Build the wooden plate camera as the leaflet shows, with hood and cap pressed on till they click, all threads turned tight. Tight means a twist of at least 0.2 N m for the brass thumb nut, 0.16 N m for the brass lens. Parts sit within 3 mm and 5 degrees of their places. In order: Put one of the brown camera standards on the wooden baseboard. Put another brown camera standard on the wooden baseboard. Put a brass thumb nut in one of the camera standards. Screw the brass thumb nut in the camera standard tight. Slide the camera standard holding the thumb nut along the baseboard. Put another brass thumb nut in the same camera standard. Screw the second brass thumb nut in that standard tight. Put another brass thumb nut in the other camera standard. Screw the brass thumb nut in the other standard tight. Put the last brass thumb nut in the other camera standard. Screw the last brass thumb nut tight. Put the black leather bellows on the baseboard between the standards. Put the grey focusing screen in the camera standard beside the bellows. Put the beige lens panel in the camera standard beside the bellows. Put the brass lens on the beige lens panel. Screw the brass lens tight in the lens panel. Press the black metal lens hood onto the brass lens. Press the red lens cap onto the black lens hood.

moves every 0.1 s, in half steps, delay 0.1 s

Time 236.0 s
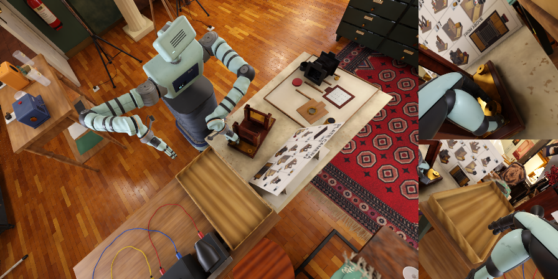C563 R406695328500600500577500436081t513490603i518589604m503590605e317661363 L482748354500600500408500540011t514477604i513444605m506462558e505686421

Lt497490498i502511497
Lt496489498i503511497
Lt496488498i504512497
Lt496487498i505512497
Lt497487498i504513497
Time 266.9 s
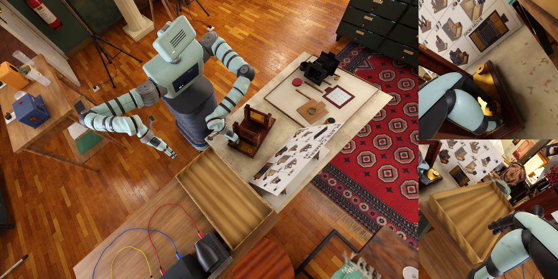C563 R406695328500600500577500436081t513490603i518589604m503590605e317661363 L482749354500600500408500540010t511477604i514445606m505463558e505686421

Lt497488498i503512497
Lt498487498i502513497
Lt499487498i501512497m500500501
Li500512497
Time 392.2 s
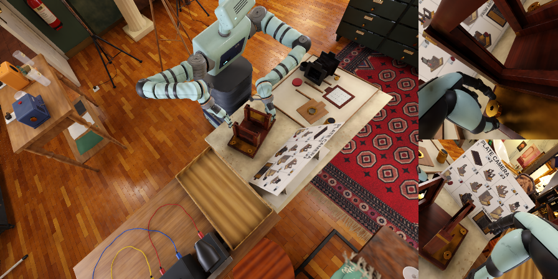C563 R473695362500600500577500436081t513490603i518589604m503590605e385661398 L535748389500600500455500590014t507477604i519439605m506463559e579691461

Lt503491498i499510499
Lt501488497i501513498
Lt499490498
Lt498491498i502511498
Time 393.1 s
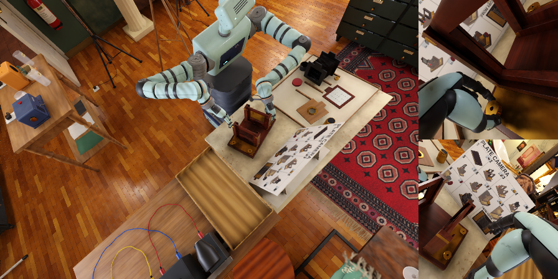C563 R473695362500600500577500436081t513490603i518589604m503590605e385661398 L535748389500600500455500590008t508474604i518443606m506463559e579691461

Lt498487498i502513497
Lt499487498
Lt495498499i503502500
Lt494500499i504498500
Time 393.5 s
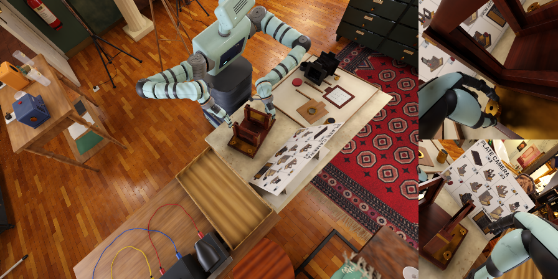C563 R473695362500600500577500436081t513490603i518589604m503590605e385661398 L535748389500600500455500590003t503471605i525448605m506463559e579691461

Lt495502499i504497500
Lt500504500i500495500
Lt507507500i492493500
Lt513507500i486493500
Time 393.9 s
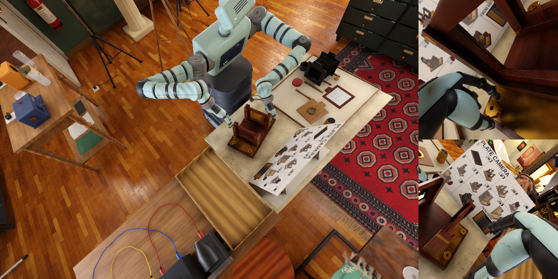C563 R474695362500600500577500436081t513490603i518589604m503590605e385661398 L535748389500600500455500590007t499473604i527444605m506463559e579691461

Lt514506500i486495500
Lt510500500i492501500
Lt505493499i497507499
Lt502488498i501512498
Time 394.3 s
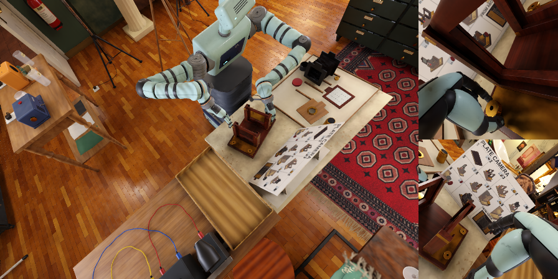C563 R473695362500600500577500436081t513490603i518589604m503590605e385661398 L535748389500600500455500590016t513479604i513438606m506463559e579691461

Lt498489498i501512498
hold
Lt497491498i502510498
Lt497490497i504511497
Lt496490497i505511497
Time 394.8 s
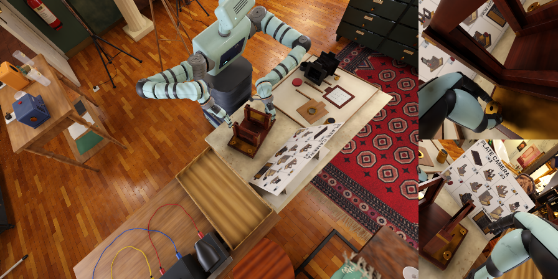C563 R473695362500600500577500436081t513490603i518589604m503590605e385661398 L535748389500600500455500590009t513474604i512442606m506463559e579691461

Lt495489497i505512497
Lt495487498i504512497
Li503513497
L500496503500500500500t497486498
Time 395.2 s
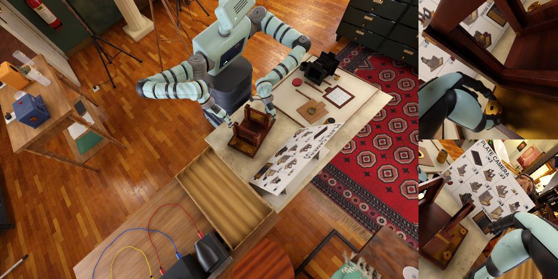C563 R474695362500600500577500436081t513490603i518589604m503590605e385661398 L535748389500600500455500589007t507473605i521444606m506463559e579691461

Lt500489498i500510498
L503498502t497493499i501505499
Lt493498499i504500500
Lt491500499i505498500
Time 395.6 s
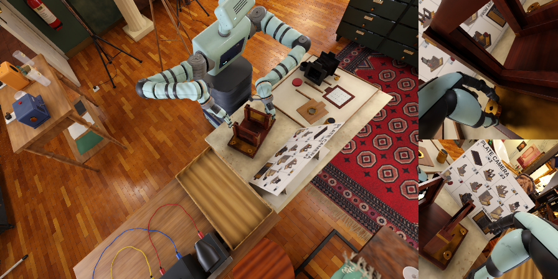C563 R473695362500600500577500436081t513490603i518589604m503590605e385661398 L535748389500600500455500589005t504472606i525447605m506463559e579691461

Lt496502499i501496500
Lt504506499i495493500
Lt511507500i489493500
Lt513507500i487494500
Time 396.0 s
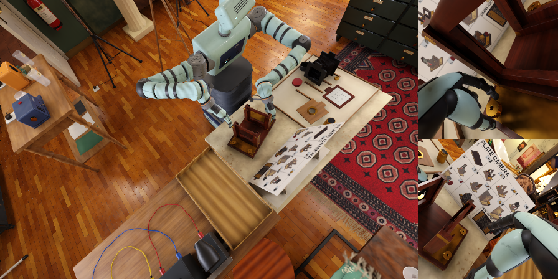C563 R474695362500600500577500436081t513490603i518589604m503590605e385661398 L535748389500600500455500589007t499473605i526443605m506463559e579691461

Lt499499500i501501500
Lt503503500i497501500m500500503
Lt504503500i496501500m500500504
Lt506499500i493498500
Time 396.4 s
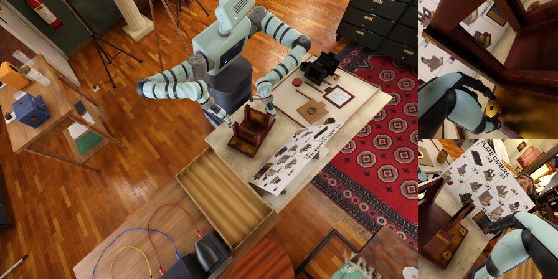C563 R474695362500600500577500436081t513490603i518589604m503590605e385661398 L535748389500600500455500589013t506478605i519440606m506463559e579691461

Lt503493500i496504500
Lt502494500i499506500
Lt501494500i500507500
Lt501497499i501505499
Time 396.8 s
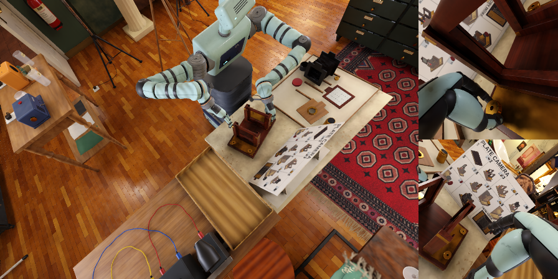C563 R473695362500600500577500436081t513490603i518589604m503590605e385661398 L535748389500600500455500589011t512476605i512441606m506463562e579691461

Lt501492498i501508498m500500498
Lt501490497i501510497m500500497
Lt501491497
Lm500500497
hold
Lm500500497
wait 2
Lm500500497
hold
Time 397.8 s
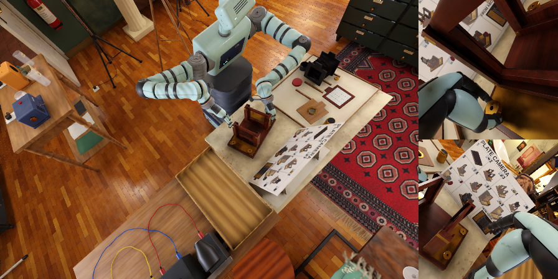C563 R473695362500600500577500436081t513490603i518589604m503590605e385661398 L535748389500600500455500589009t512475604i512442606m506463556e579691461

hold
Lm500499498
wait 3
Lt501494499i501506499m500500501
Lt500503500i500497500m500500502
Lt500505500i500495500
Lm500500502
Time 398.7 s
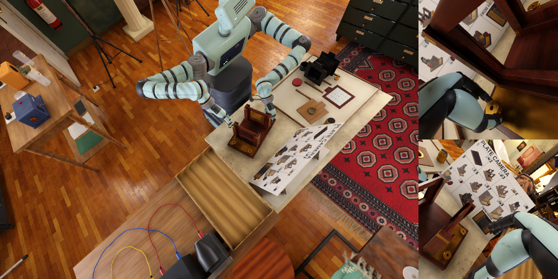C563 R473695362500600500577500436081t513490603i518589604m503590605e385661398 L535748389500600500455500589011t512475605i512441606m506462554e579691461

Lt501503500i499498500m500500502
hold
Lm500500502
Lt501496500i500504500
Lt501491499i501509499
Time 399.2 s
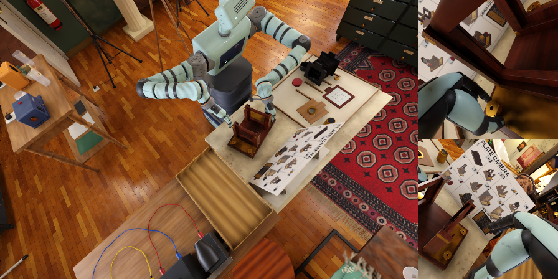C563 R473695362500600500577500436081t513490603i518589604m503590605e385661398 L535748389500600500455500589017t513480604i511437606m506462556e579691461

Lt501487498i502513499
Lt498489498i502511498m500500501
Li502511498
Lt497490497
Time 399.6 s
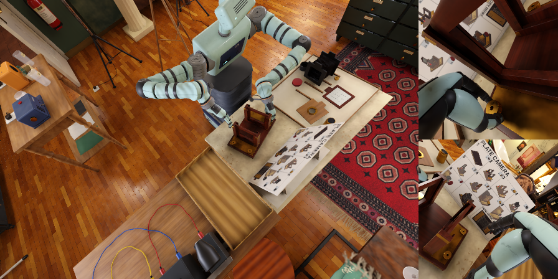C563 R473695362500600500577500436081t513490603i518589604m503590605e385661398 L535748389500600500455500589010t512474605i513442606m506462558e579691461

Lt497490497i504511497
Lt496489497i505511497
Lt496488498i505512497
Lt496487498i504512497
Lt497486498i503513497
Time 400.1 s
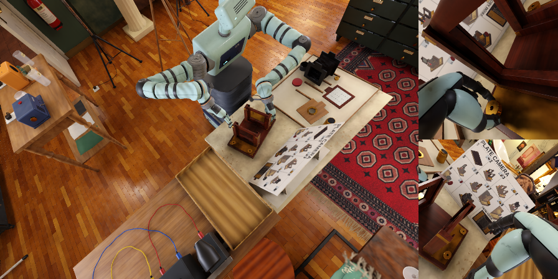C563 R474695362500600500577500436081t513490603i518589604m503590605e385661398 L535748389500600500455500589008t509474605i518443606m506462558e579691461

Lt497486498
Lt500489498i500510498
Lt497493499i500504499
Lt493498499i503499500m500500501
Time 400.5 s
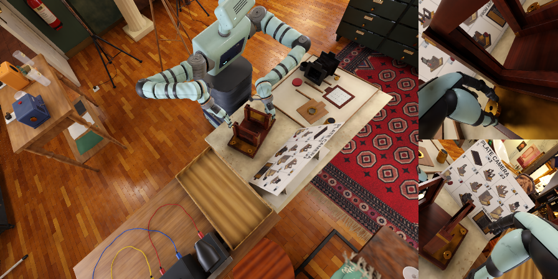C563 R473695362500600500577500436081t513490603i518589604m503590605e385661398 L535748389500600500455500589004t504472606i524447605m506462558e579691461

Lt492500498i504497500
Lt497503499i501495500
Lt505507500i495493500
Lt511508500i488493500
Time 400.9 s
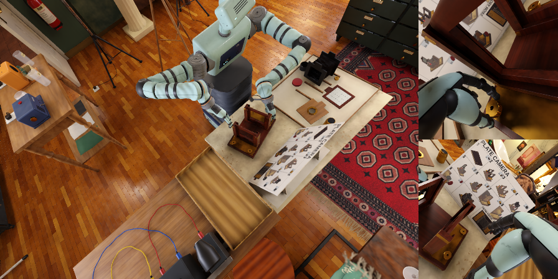C563 R474695362500600500577500436081t513490603i518589604m503590605e385661398 L535748389500600500455500589005t498471604i527444605m506462559e579691461

Lt513506500i487495500
Lt499500500i500501500
Lt503503500i497502500m500501503
Lt504504500i497502500
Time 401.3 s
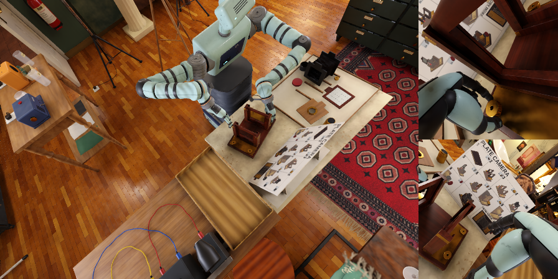C563 R473695362500600500577500436081t513490603i518589604m503590605e385661398 L535748389500600500455500589015t509478605i516438606m506462559e579691461

Lt507503500i496501500m499501503
L500482503499498502500t504505500i498498500
L500464503498496503500t501503500
L504470505496490509500
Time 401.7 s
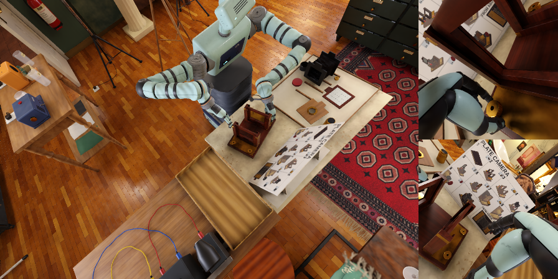C563 R473695362500600500577500436081t513490603i518589604m503590605e385661398 L535748389500600500455500589017t512481605i514440606m505464562e579690461

L505488506492484517500
L506496505488482519500
L508498506487482520500
L507498508487482518500
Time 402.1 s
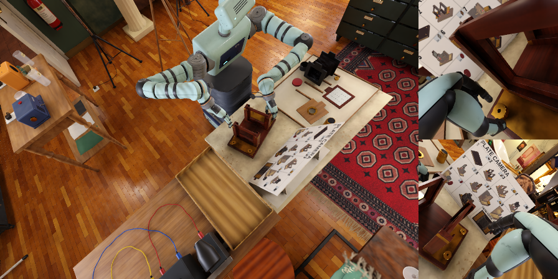C563 R473695362500600500577500436081t513490603i518589604m503590605e385661398 L536743389490599493446500584020t513484605i513438606m505464562e582690464

L505498506488482516500
L504498505489486514500
L502498504492490511500
L502498504
